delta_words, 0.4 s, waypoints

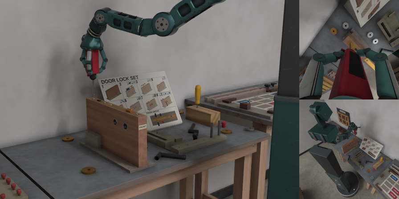R -248 255 1615, -3 100 1, 81 3 -59, 38, tips 0 -24 151, 27 16 151, -24 14 151. Base. Camera 592, 0 23 97, 100 0 0

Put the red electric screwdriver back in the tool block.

R up 28 away 1 tipaway 0 close 15t500540470i449474454m549472452 B500500500
